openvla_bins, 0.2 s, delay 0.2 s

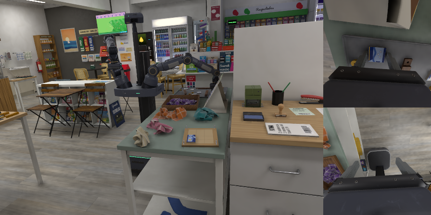R -383 -254 1902, 7 96 29, -95 -2 32, 110. L 537 -121 2221, 8 96 28, -95 -1 30, 57. Base. Camera 576, -8 -96 -28

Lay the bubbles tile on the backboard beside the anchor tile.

128 128 128 128 128 128 255 128 129 128 128 128 128 99 128 128 128
